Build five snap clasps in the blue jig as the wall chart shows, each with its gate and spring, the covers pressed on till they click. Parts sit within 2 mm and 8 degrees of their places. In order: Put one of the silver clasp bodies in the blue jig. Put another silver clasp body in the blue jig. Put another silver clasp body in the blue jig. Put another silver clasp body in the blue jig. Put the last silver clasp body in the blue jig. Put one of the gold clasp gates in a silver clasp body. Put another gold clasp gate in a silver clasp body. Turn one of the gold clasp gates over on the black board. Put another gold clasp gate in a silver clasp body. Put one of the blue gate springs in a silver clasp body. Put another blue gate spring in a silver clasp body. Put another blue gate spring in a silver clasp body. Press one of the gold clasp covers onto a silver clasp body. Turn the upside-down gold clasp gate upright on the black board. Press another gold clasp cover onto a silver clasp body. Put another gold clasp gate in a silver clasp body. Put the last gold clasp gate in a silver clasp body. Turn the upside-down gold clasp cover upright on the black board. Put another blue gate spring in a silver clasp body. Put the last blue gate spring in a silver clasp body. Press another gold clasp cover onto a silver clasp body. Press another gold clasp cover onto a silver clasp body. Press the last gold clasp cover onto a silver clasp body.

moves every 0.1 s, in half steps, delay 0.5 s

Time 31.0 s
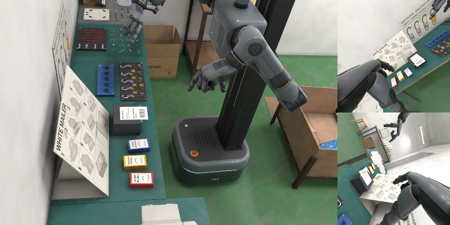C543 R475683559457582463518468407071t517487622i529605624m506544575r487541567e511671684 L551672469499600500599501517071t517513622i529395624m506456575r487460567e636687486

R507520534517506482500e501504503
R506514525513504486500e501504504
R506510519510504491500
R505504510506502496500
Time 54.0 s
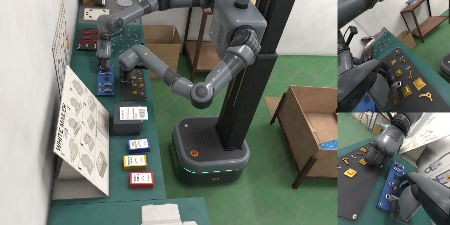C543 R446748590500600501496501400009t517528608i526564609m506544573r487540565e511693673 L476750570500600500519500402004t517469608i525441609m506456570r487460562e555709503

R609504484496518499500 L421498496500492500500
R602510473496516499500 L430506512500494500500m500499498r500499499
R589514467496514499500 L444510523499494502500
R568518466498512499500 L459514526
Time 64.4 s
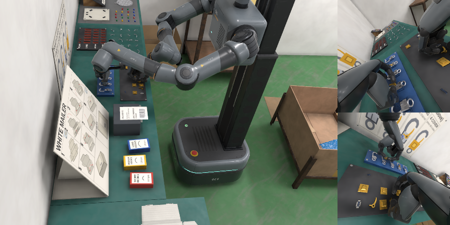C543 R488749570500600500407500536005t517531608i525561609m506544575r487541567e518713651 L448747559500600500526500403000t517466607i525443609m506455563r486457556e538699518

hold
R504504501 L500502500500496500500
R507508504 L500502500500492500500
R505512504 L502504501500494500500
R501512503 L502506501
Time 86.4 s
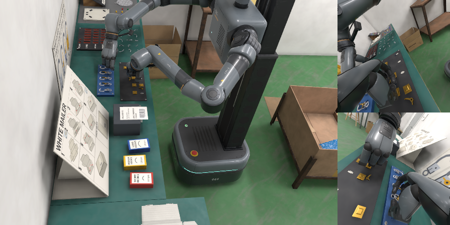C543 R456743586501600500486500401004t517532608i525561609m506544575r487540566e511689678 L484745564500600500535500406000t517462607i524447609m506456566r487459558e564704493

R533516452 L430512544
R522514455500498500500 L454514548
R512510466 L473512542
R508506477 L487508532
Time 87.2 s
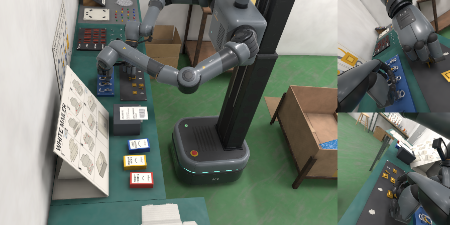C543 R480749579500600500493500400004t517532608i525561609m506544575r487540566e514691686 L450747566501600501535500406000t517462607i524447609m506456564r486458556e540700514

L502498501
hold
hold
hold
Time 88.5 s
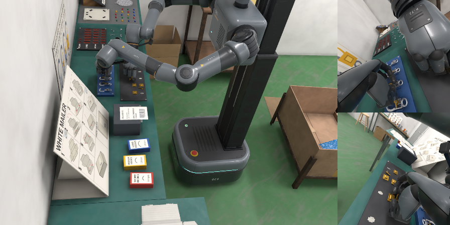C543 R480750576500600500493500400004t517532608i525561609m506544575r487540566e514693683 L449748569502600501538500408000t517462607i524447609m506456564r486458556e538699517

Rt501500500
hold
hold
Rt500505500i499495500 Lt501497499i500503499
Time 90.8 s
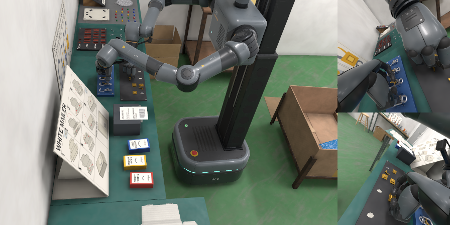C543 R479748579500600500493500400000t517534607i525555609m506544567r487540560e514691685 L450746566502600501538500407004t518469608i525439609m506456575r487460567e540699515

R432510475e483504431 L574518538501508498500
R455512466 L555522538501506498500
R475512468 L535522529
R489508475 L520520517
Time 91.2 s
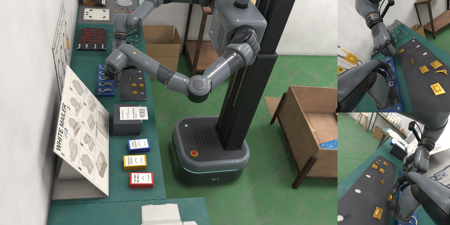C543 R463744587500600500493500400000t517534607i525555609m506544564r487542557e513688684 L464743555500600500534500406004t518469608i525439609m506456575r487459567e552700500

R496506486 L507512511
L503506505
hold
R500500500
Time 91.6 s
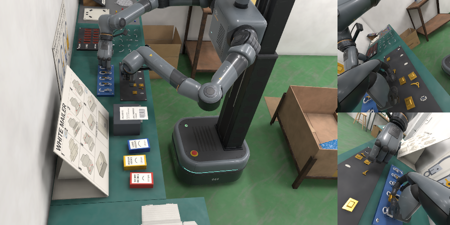C543 R448745583501600500494500400000t517534607i525555609m506545563r486542556e509689670 L480747561500600500528500404004t518469608i525439609m506456575r487459567e561702494

hold
hold
hold
hold
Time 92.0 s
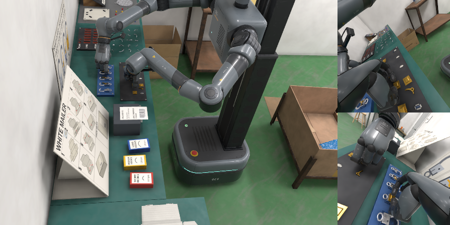C543 R446747579500600500493500400000t517534607i525555609m506545563r486542556e509690665 L483749563500600500528500404004t518469608i525439609m506456575r487459567e562704494

R503500499500498500500 L500502500
R503502499500496500500 L499506502
R501506498 L501510503
R500508500 L502510501
R500506500 L500506500
L500502500
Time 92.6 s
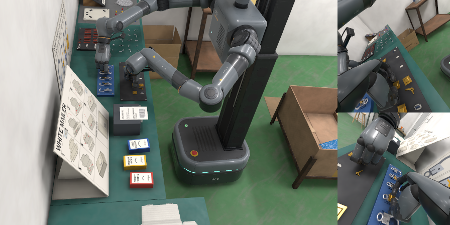C543 R446747579500600500493500400000t517534607i525555609m506545563r486542556e509690665 L483749563500600500528500404004t518469608i525439609m506456575r487459567e562704494

hold
R500502500
hold
hold
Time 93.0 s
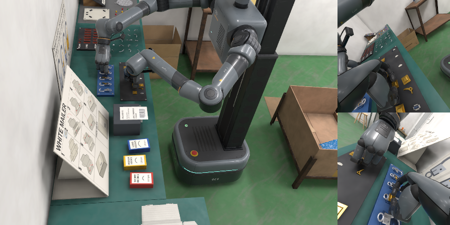C543 R447748579500600500495500400000t517534607i525555609m506545563r486542556e509690664 L483751564500600500528500404004t518469608i525439609m506456575r487459567e563705494

hold
hold
R500508500 Li500499501
R500514500
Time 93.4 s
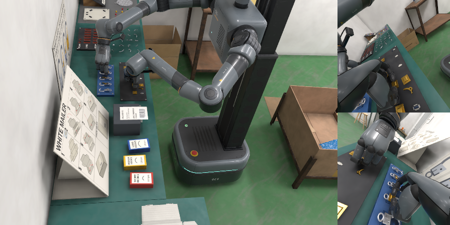C543 R447748579500600500495500400000t517534607i525555609m506545563r486542556e509690664 L483752564500600500528500404004t518469608i525440609m506456575r487459567e563705494

R502520501
R502524501 Li500499500
R502526501
R502526501 Li500500499
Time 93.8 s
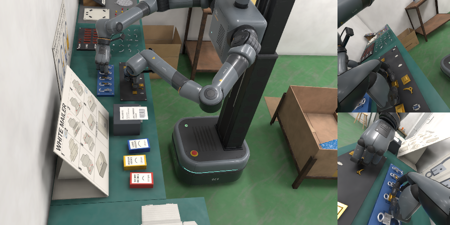C543 R447748579500600500495500400000t517534607i525555609m506545563r486542556e509691664 L483752564500600500528500404004t518469608i525440609m506456575r487459567e563705494

hold
R501524503
R501516503
R501506503
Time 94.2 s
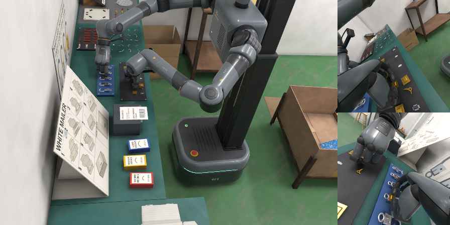C543 R447749579499600499495499400000t517533606i525555608m506545563r486542556e509691664 L483751564500600500528500404005t518469608i525439609m506456575r487459567e563705494

R501498503
R501492503
R501492503 L500500500i500500501
hold
hold
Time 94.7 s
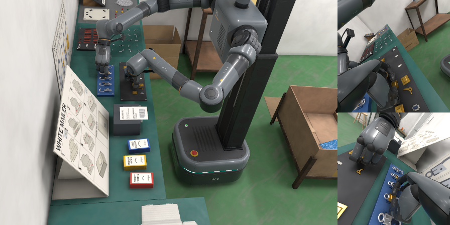C543 R447749579500600499495499400001t517533606i525555608m506545563r486542556e509691664 L483751564500600500528500404005t518469608i525439608m506456575r487459567e563705494

hold
hold
hold
hold
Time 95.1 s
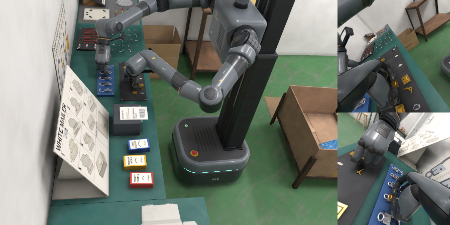C543 R447748579500600500495500400000t517534607i525555609m506545563r486542556e509691665 L483752564500600500528500404005t518469608i525439608m506456575r487459567e563705494

R500502500t501503499i500497498 Lt500495500i500505500
R500504500t500500499i500499500
Rt500499500i500501500 Lt500500499i500505500
Rt500498500i500502500 Lt500499498i500501499
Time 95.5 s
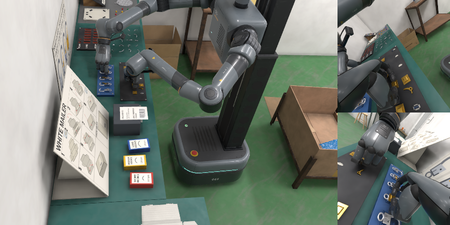C543 R447748579500600500495500400000t517534607i525555609m506545563r486542556e509691665 L483751564500600500528500404004t518469608i525439609m506456575r487459567e562705494

Rt500497500i500503500 Lt501496497i500503498m500500499r500500499
Rt500496500i500504500 Lt501493497i500504497m500500497r500500497
Rt500498500i500505500m500499503r500499503 Lt501492497i500505497
Rm500498507r500498506 Lm500500497r500500497
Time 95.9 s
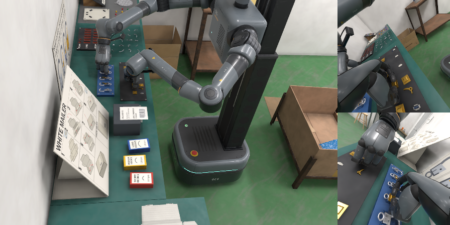C543 R447748579500600500495500400000t517534607i525555609m506545563r486542556e509691665 L483751564500600500528500404002t517467609i525442609m506456575r487459567e562705494

R500500500t500501500i500502500m500498507r500498508 Lm500500497r500500497
Rm500499507 L500500500m500500497
R500492500m500501505r500500504 L500492500m500500497r500500497
R500484500500502500500m500501504 L498484499
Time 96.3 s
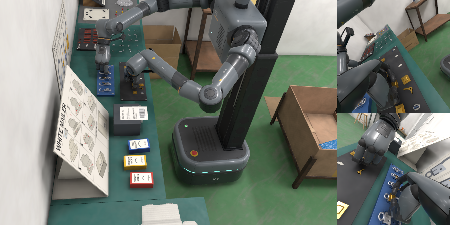C543 R447748579500600500495500400004t517531607i525558609m506545563r486542556e509691665 L483752564500600500528500404003t517468608i525442609m506456574r487459566e562705494

R503482505501516498500r500500502 L489474494m500500497r500500497
R505486510500532494500e501484534 L477468488
R513490513499550491500 L452470480
R521490513499562489500 L429476472i500505498m500499497r500499498
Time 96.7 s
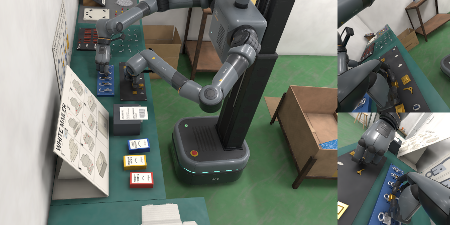C543 R447748579500600500495500400005t517531607i525562609m506543571r487540564e509691665 L483752564500600500528500404002t517468608i525442609m506456570r487459562e563705494

R530494512496568488500 L415486469i500503500
R530494510494572487500 L413494475t499502502i500498503m500500510r500501509
R533496507493572489500 L421502484t499499503i500502503m500501511
R537498504491572489500 L430508495t499498502
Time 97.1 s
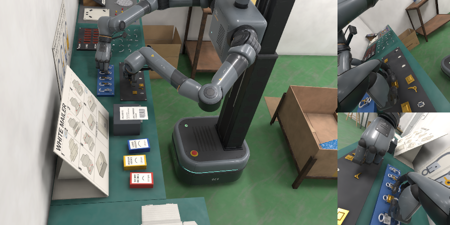C543 R447745580502600500483500401005t517531607i525562609m506544575r487540566e509689669 L480747562500600500528500404001t517467608i525443608m506456566r487459559e561703494

R527500501492550493500 L457508502t500496501
Lt500499499i500502499
R503500499500504500500 Lt501496498i500504497m500500498r500499498
Lt501498499i500504498m500500497r500500497
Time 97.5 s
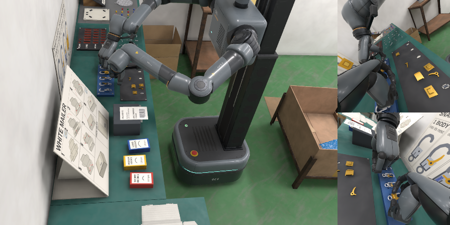C543 R453743583510599495439502421005t517531607i525562609m506544575r487540567e511687680 L463743556501600500528500404000t518461606i524447607m506456566r487459559e550700502

Lr500500497
Lm500500497r500500497
R502498501500504500500 Lm500500497
R503496499498512499500 Lr500499498
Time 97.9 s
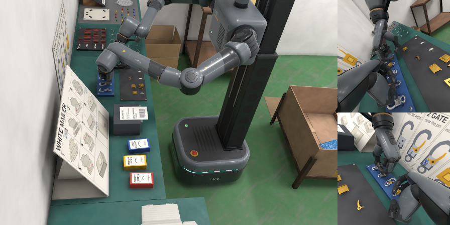C543 R458743583512598486415503447005t517531607i525562609m506544575r487540567e514690685 L453745556501600500528500404000t517460608i524448610m506456575r487460567e542698510

R510496497495526496500
R518496496493540496500 Lt500498499i500502499m500500499
R527498494493552496500
R537502491491562497500
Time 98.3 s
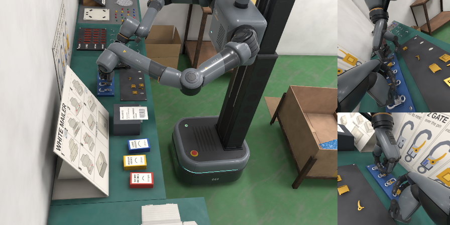C543 R458743583512598486415503448005t517531607i525562609m506544575r487540567e514690685 L454745556500600500528500404000t517460608i524449609m506456572r487460563e543698510

R542506487489566496500e503536478
R545508486486568497500e503538467
R545512486487564500500e505540461
R542516487489558501500e505540455
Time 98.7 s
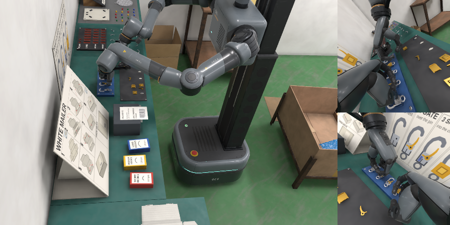C543 R460742582511598481407503464005t517531607i525562609m506544575r487540567e514693685 L454745556500600500528500404000t517460608i524449609m506456569r487459562e543698510

R535518491493550502500 Li500501499
R526518492496540501500
R519518494496526501500
R512518496497514501500
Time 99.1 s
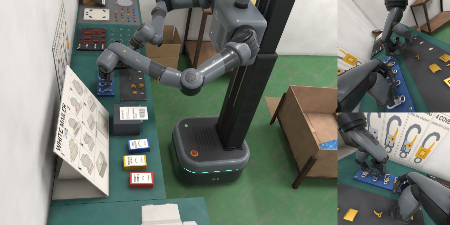C543 R469743580502595470401506511005t517531607i525562609m506544575r487540567e515700680 L454745556500600500528500404000t517460608i524449609m506456569r487459562e543698510

R507514498
hold
hold
hold
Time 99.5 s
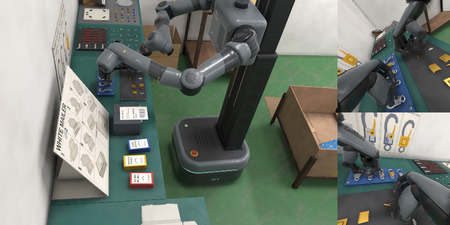C543 R475747577489593465412507547005t517531607i525562609m506544575r487540567e517708672 L454745556500600500528500404000t517460608i524449609m506456569r487459562e543698510

hold
hold
hold
hold
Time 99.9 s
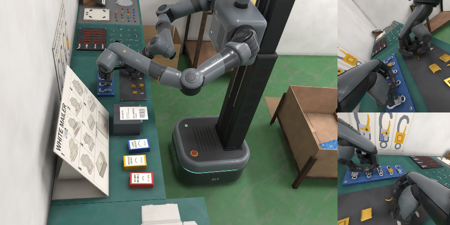C543 R477749577486593465415507552005t517531607i525562609m506544575r487540567e518711670 L454745556500600500528500404000t517460608i524449609m506456569r487459562e543698510

R499502502
R499506504
R499510502
R500514500
R502512501
R502508501
R500504500
hold
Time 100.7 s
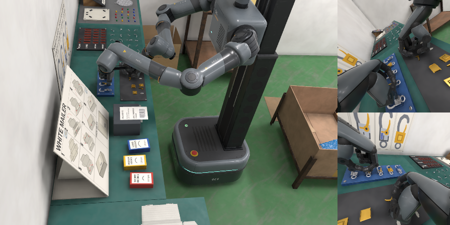C543 R477750577486593465415507552005t517531607i525562609m506544575r487540567e518711670 L454745556500600500528500404000t517460608i524449609m506456569r487459562e543698510

hold
R502502501
R503504499
R501504498
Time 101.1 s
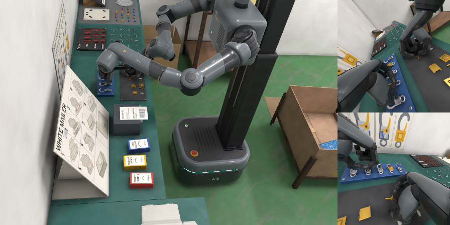C543 R477753577486593465415507552005t517531607i525562609m506544575r487540567e518712671 L454745556500600500528500404000t517460608i524449609m506456569r487459562e543698510

Rt500500501
hold
hold
Rt500504501i500495500 Lt500500499i500501499
Lt500503499i500496499m500500503r500500502
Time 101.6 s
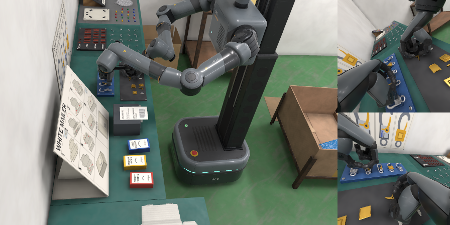C543 R477753577486593465415507552005t517531607i525562609m506544575r487540567e518712670 L454745556500600500528500404000t517460608i524449609m506456569r487459562e543698510

Ri500495500 Lt500508500i501491500m500500505r500501504
Rt499500500 Lt500508501i501490500m500500506r500501505
Rt500500499i500498498 Lt500506501
Rt501503498i500496497m500500497r500500497
Rt501505498i500495497 Li500500501
Rm500500497r500500497 Lt501500500i500501500
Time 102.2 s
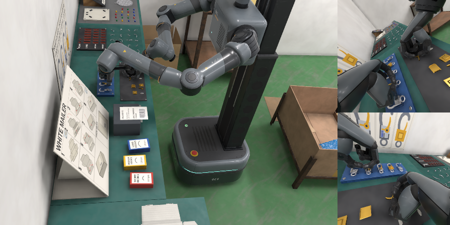C543 R477753577486593465415507552000t518534608i525558609m506544575r487540567e518712670 L454745556500600500528500404000t517462607i524447608m506456570r487459562e543698510

R502498501t501506498i500494498m500500497r500500497
R500490500m500500497r500500497
R499486502503496499500t501505498m500500497r500500497e493486502
R499488502508490496500t501503499i500497498m500500497r500500497 L500498500500496500500
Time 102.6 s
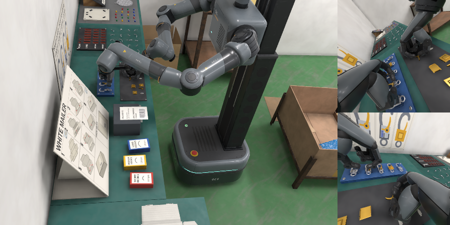C543 R477753577486593465415507552001t518534607i525557609m506544573r487540565e518712670 L454745556500600500528500404005t517469608i525438609m506456575r487460567e543698510

R497492501514484496500t500503499m500500497r500501498 L502496501500492500500
R497494501519480494500 L504496499500488500500
R497492503523474495500 L507496498500484500500
R497492503523472495500m500500501 L509496499502482501500
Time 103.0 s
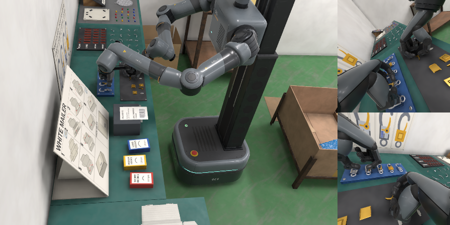C543 R477752577487593465415507552000t517534608i525557609m506544569r487540562e518712670 L454745556500600500528500404004t518468608i525439609m506456575r487460567e543698510

R499492504523474495500 L513496500502480501500
R499494504524474498500 L515496501500476500500
R499494502525472500500 L516496501499476502500
R499494502523472499500e486470491 L516498501499476502500
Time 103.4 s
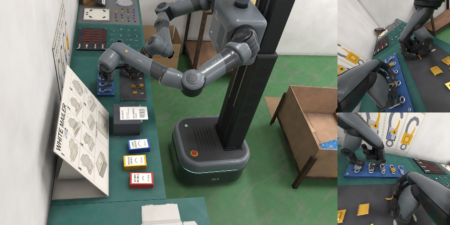C543 R477750578494597475409505541000t517534608i525557609m506544566r487541559e516708670 L454744556500600500535500406004t518468608i525439609m506456575r487460567e544699509

R501496503523474501500 L516498501500476500500
R499494502524474504500 L518500502502476501500
R501494503524474504500 L520498503502476501500
R501496503524474504500 L521498501500476500500
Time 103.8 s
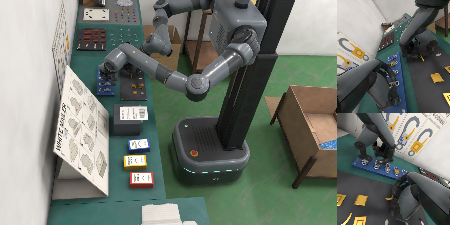C543 R477749579500600492402501522000t517534608i525557609m506544567r487541559e513703669 L457743556500600501550500413004t518468608i525439609m506456575r487460567e549700504

R503496503523472506500 L521500501500476500500
R502496501523472508500 L520500503499476502500
R501496503523474508500 L520500503499476502500
R503498503520474509500 L520500503502476501500
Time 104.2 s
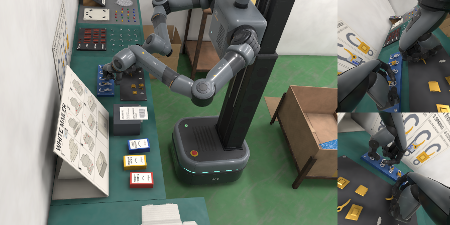C543 R477748580498599510400498501000t517534608i525557609m506544567r487541559e511697667 L461743556500600501564501424004t518468608i525439609m506456575r487460567e554702499

R503498503520472511500e494476498 L523502501502476501500
R503498503521472513500 L522500503500476500500
R504498501521474513500 L522500503499476502500
R506498502519474513500 L522502503499476502500e515506494
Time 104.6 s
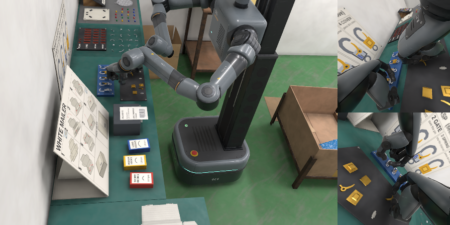C543 R477747581490596526402495480000t517534608i525557609m506544567r487541559e509693665 L465742557499600501577501437004t518468608i525439609m506456575r487460567e560703496

R505498504518472515500 L522502503500476500500
R505498504518472517500 L522502503500476500500
R505500504516474516500 L521502505500476500500
R503498503516474516500t502503498i500498499r500500501 L522502503500476500500
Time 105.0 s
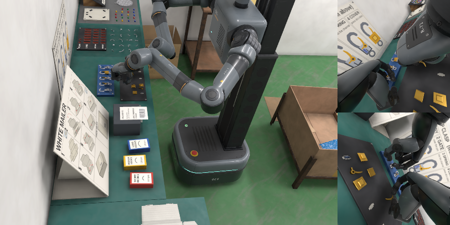C543 R477746582475589537409491460000t517534608i525557609m506544567r487541559e508688664 L470743557499600501588502452004t518468608i525439609m506456575r487460567e564706494

R503500505515474518500 L522502503500476500500
R504500506514474520500e498480506 L522504503499476502500
R504500506513472519500 L521502505499478502500
R504500506513472519500 L521504505500478500500
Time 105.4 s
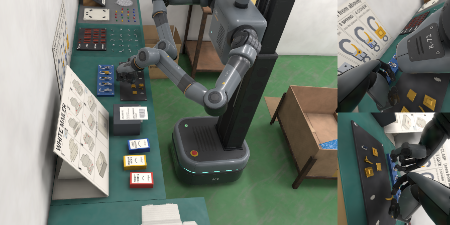C543 R477746583457580542420488441000t517534608i525557609m506544567r487541559e508685665 L475743558498600501595502469004t518468608i525439609m506456575r487460567e568708493

R504502506510472520500 L523504506500476500500
R504502506509474522500 L523504506498476499500
R503500505509474522500 L521504505498476499500
R503500505507472522500 L521504505499476502500
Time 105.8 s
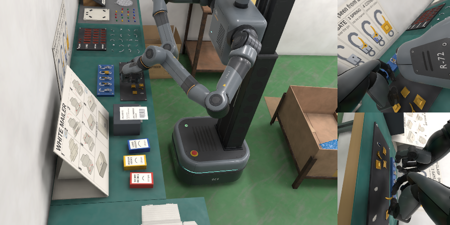C543 R477745584438567540436486425000t518534607i525557609m506544567r487541560e507682666 L479744558497600501599503487004t518468608i525439609m506456575r487460567e570711493

R503502505505472523500e501484511 L521506507499476502500
R503502505505474523500 L521506507500476500500
R502502507504474525500 L518508508500478500500
R502502507502474524500t500503499 L516508508498480499500
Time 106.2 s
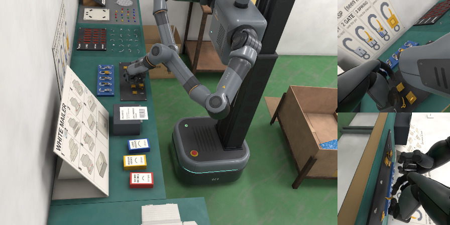C543 R478745584421553531455484412000t518534607i525557609m506544567r487541560e507679668 L484744559497600500600503504004t518468608i525439609m506456575r487460567e572714495

R501502504501474522500 L515506507498484499500
R501504503500476519500e505508523 L513506506500486500500
R501504503500480519500e506518525 L510508508500488500500
R501502503499484515500i500497498e507516522 L508508507500492500500e496504507
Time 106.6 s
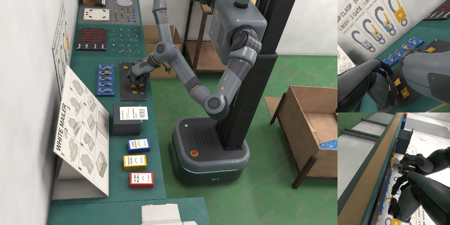C543 R478744585408537515477482404000t518534607i525557609m506544567r487541560e508677671 L489746560497600500597503523004t518468608i525439609m506456575r487460567e572718498

R500502500499488510500i500497499e505512516 L506508506500496500500e497500503
R501504498500492506500e504512512 L504510506e499500504
hold
R500500500499498502500
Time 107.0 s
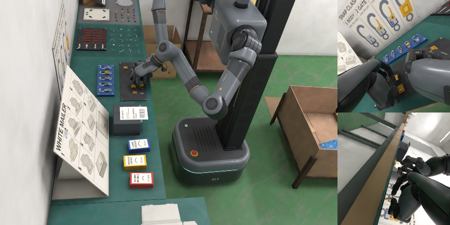C543 R478744585402521498498481402000t518534607i525557609m506544567r487541560e508677674 L492747562497600499594503534004t518468608i525439609m506456575r487460567e571721501

L500502500
R500500500
hold
hold
